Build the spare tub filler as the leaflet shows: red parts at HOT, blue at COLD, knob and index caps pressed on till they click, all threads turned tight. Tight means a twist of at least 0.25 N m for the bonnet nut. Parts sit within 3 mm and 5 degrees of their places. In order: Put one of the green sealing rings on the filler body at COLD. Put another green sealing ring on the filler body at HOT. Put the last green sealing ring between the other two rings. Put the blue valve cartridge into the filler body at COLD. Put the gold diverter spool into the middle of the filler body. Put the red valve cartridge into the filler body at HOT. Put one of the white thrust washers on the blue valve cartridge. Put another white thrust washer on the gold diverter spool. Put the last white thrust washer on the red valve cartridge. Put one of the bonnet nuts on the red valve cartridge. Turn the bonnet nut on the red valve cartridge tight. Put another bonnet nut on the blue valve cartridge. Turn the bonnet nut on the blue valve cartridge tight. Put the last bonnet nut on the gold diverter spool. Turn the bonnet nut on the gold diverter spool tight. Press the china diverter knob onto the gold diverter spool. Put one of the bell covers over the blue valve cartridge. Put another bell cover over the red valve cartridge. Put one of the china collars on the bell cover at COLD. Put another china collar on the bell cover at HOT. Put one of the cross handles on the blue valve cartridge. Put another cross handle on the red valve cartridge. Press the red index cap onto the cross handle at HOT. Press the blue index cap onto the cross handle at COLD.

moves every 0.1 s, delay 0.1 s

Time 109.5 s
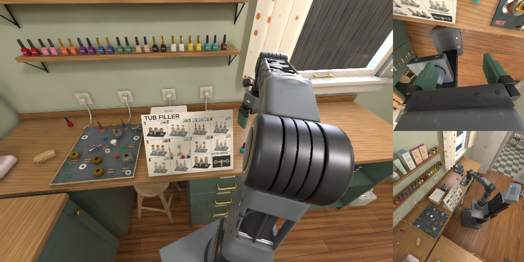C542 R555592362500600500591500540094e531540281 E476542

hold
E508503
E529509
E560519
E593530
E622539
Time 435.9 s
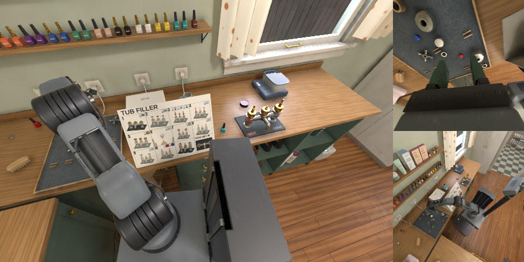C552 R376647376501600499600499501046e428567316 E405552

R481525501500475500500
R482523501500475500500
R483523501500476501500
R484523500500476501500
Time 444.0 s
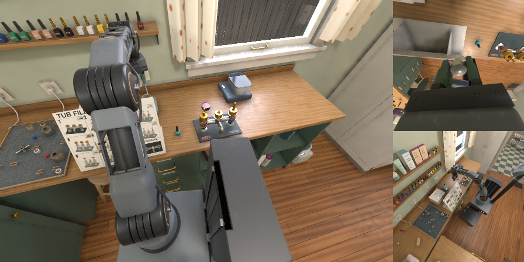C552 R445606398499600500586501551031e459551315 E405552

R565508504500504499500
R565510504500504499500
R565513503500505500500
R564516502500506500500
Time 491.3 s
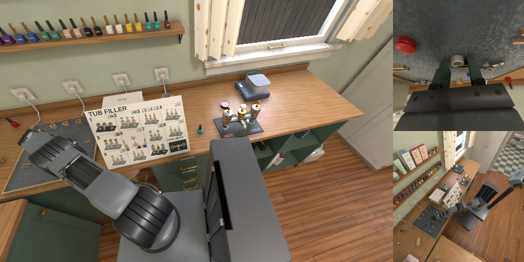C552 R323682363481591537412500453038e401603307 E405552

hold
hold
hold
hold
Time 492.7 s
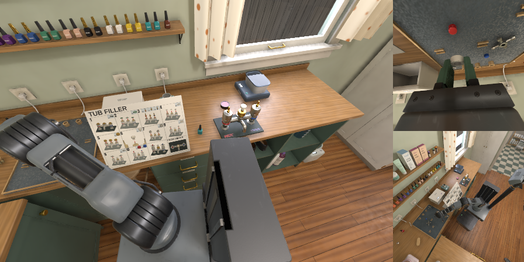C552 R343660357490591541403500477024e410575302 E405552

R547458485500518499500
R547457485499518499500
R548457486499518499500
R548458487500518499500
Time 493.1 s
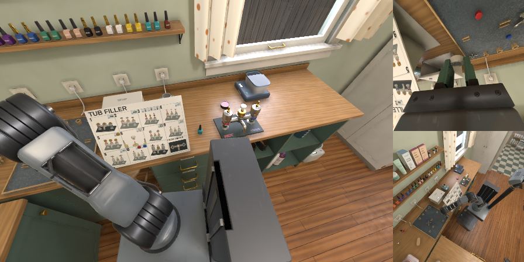C552 R362642351501591542400500502023e424555295 E405552

R550461489500518499500
R553463492499518499500
R556467496499519499500
R559471499500519499500
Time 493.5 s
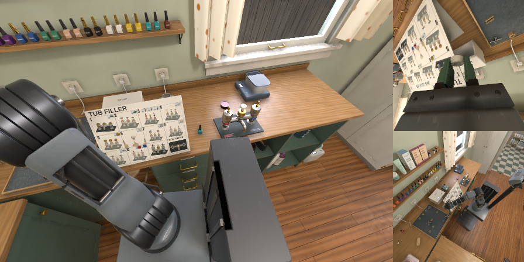C552 R384625346512591540404500528023e441543287 E405552

R560476503500518499500
R562480507500518499500
R563485512500518499500
R562490515500517499500
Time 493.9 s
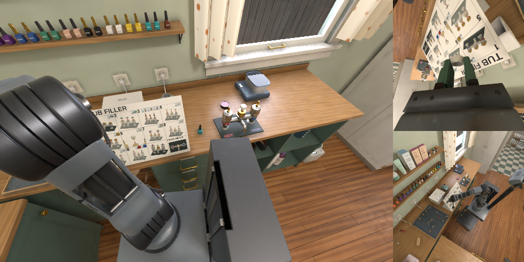C552 R410616348522591535415500552023e457538280 E405552

R562494518500516499500
R562497520500515500500
R562499521500515500500
R561499521500515499500
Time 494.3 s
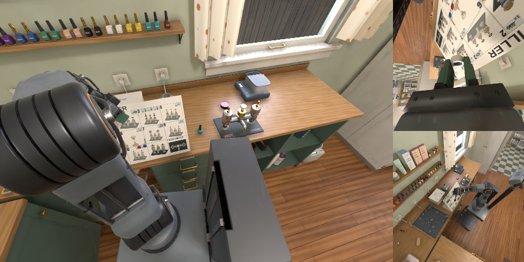C552 R436614355529591529429500570023e465536276 E405552

R559499521500514499500
R557499520500514499500
R550499517500512499500
R540499514500510499500
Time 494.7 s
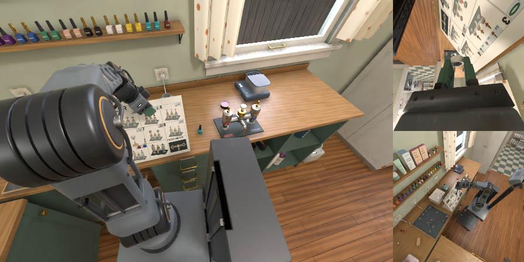C552 R458614363534591523443500582023e467536277 E405552

R527499510500507499500
R518499507500504499500
hold
R503500501
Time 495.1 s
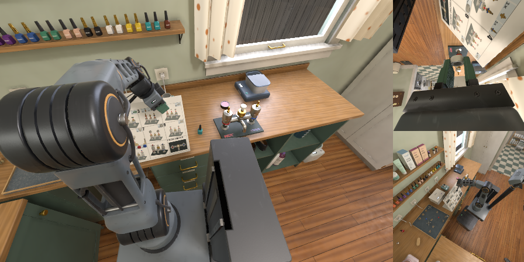C552 R471613367537591519452501588023e467536280 E405552

hold
hold
B499500500
B491500500
B476500500
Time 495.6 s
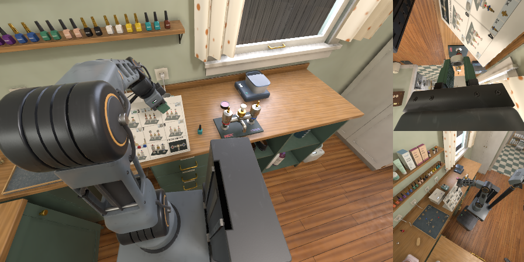C552 R472613367537591519452501588023e468537280 E405552

B461500499
B451500499
B449500499
B454500499
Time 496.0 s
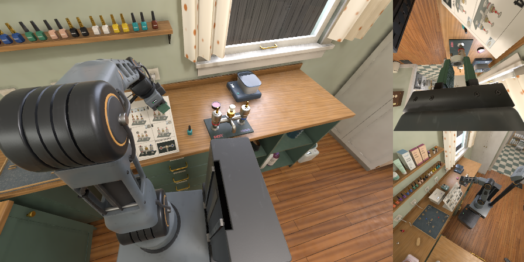C552 R471613367537591519452501588023e465536280 E405552

B465500499
B480500500
hold
R497500500
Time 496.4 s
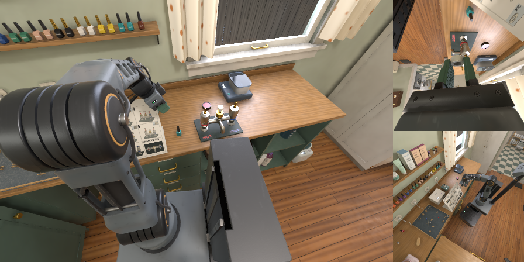C552 R471613367537591519452501588023e467536280 E405552

hold
hold
hold
hold
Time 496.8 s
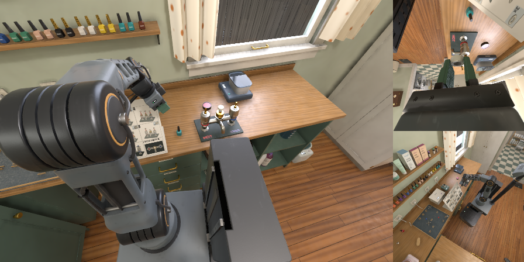C552 R471613367537591519452501588023e467537280 E405552

hold
R502500501
R509502504500501500500
R519504509500502500500
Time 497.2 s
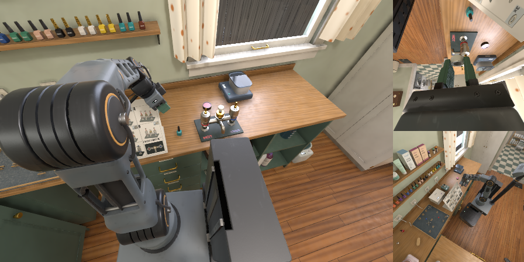C552 R472613367537591519452501588023e468537280 E405552

R533507515500504500500
R546509521500506500500
R554511525501507500500
R557512527501507500500
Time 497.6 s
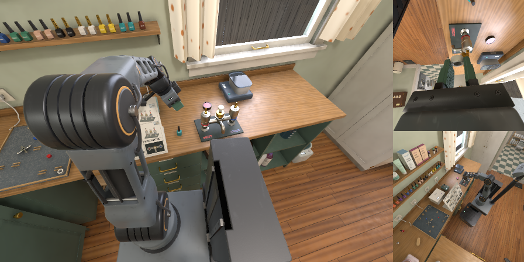C552 R488617375538591516459501591023e469538287 E405552

R559513528500507499500
R559514528500507499500
R559515528501507499500
R558516528501507499500
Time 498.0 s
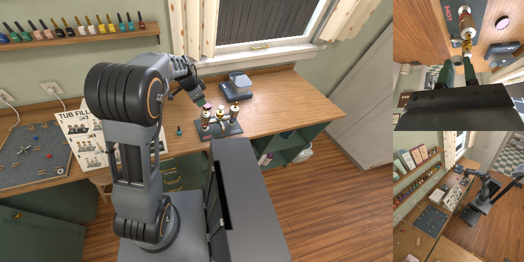C552 R513623386539591512468501595023e475543302 E405552

R558517527501507500500
R558518527500507500500
R558517526500506499500
R556517525501506499500
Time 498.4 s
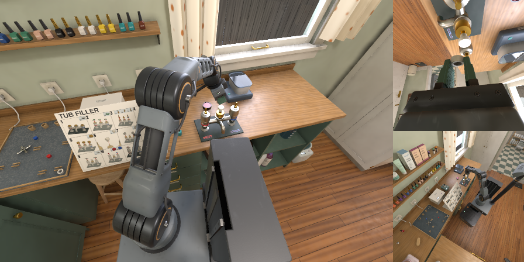C552 R537630397540591508478501598023e487554317 E405552

R548516522501506499500
R539513518501505500500
R527509513501503500500
R518506508501502499500
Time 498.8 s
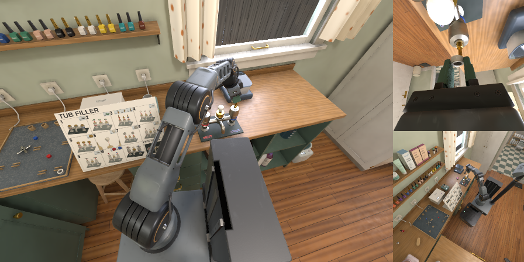C552 R557636406540591505486501599023e498571328 E405552

R508502504500501499500
R502500501
hold
hold
hold
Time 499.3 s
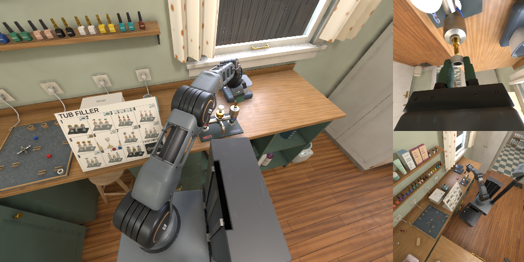C552 R560637407541591505487501599023e501576331 E405552

hold
R500500500
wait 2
R500507500
R499513500
R499517500500498500500
R500515500500494500500
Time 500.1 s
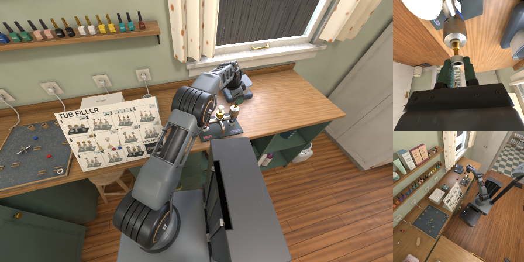C552 R560640407541591505487501599023e501577331 E405552

R500511501500488500500
R500506501500482500500
R499504501500479500500
R499503502501480500500
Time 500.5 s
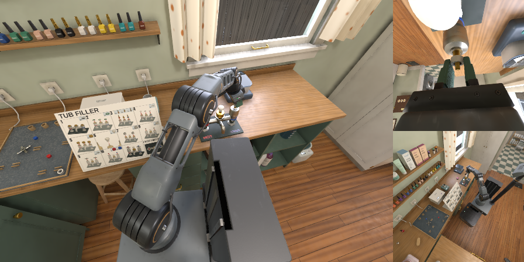C552 R560645408539591513467501594023e501576330 E405552

R499503502500484501500
R499501501500488500500
R500500500500493500500
R500500500
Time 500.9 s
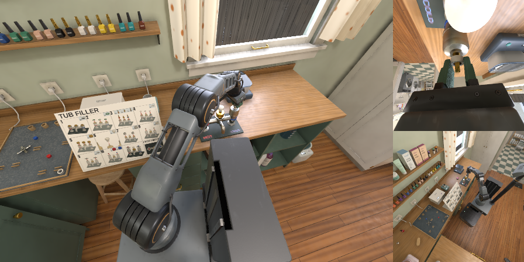C552 R559646408535591522447500585023e502573328 E405552

hold
hold
R499503500
R499506500500500500513
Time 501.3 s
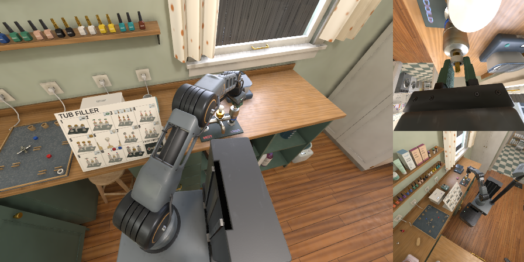C552 R560646408535591522447500585023e502573328 E405552

R500506500
hold
hold
hold
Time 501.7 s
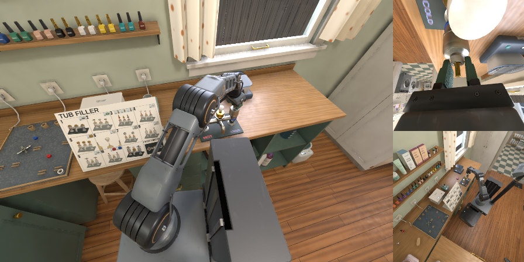C552 R559648408535591522447500585031e502574328 E405552

hold
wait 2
R500490500
R498479499500500500497
R491471495500501500500
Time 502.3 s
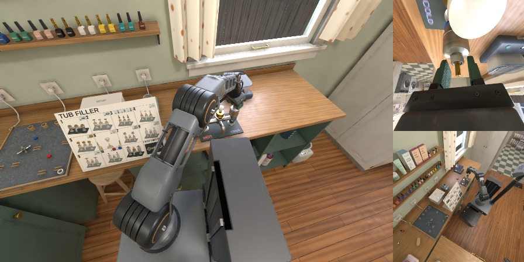C552 R559647408535591522447500585036e502573328 E405552

R481472490499503501500
R464478482499506502500
R450487474498508503500
R443492470498509504500
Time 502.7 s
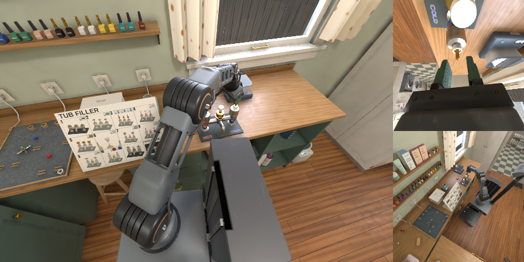C552 R551636404535592520450500587033e496563323 E405552

R441495469498509504500
R440495469497509504500
R440495469497509504500
R441495470498510504500
